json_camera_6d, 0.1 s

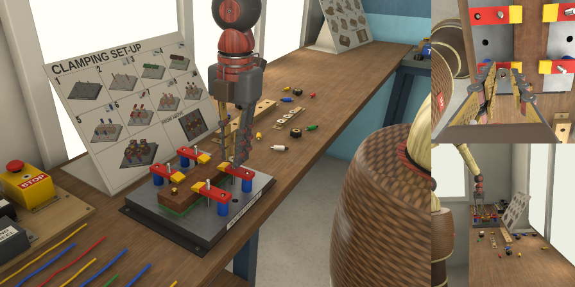R 37 18 701, 1 87 49, -81 -28 51, 22. Base. Camera 460, -1 -87 -49
{"arm": {"position": [0.037, 0.018, 0.701], "rotation": [-0.582, 0.400, -0.708, -0.813, -0.275, 0.513], "gripper": 0.022}, "base": [0.000, 0.000, 0.000]}

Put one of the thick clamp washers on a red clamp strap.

{"arm": {"position": [0.037, 0.023, 0.704], "rotation": [-0.582, 0.399, -0.709, -0.813, -0.276, 0.512], "gripper": 0.012}, "base": [0.000, 0.000, 0.000]}
